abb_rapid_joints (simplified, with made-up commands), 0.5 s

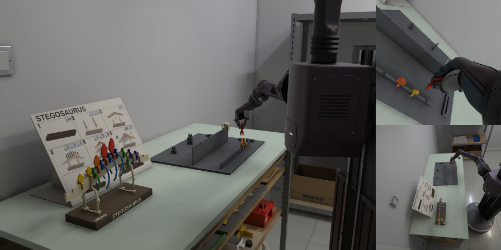R joints 122 126 -103 73 87 -65 -31, 167 -681 111, 1 0 -100, 91 -41 1, 0, tips 13 32 105, 20 45 106, 5 45 106, -8 34 48, -18 34 44. Torso joints 666. Base. Camera 342 908 474, 4 -97 -22, -100 -4 0
MoveAbsJ [122.1,126.4,-102.6,73.3,86.5,-64.9,-31.2], v10, fine, tool0;
g_MoveTo 0.0;
Set_thumb [12.6,32.4,104.9];
Set_index [20.4,44.9,105.8];
Set_middle [5.3,45.1,105.8];
Set_ring [-8.0,34.0,48.1];
Set_little [-17.7,33.8,43.5];
Set_torso [665.8];
Set_base [0.0,0.0,0.0];

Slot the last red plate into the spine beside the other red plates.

MoveAbsJ [120.8,119.9,-106.8,92.3,77.1,-63.5,-2.8], v300, fine, tool0;
Set_thumb [14.0,43.5,101.3];
Set_index [18.8,38.7,103.6];
Set_middle [5.1,39.6,103.4];
Set_ring [-8.9,35.7,46.5];
Set_little [-17.9,35.4,42.9];
Set_base [0.0,-0.2,0.0];
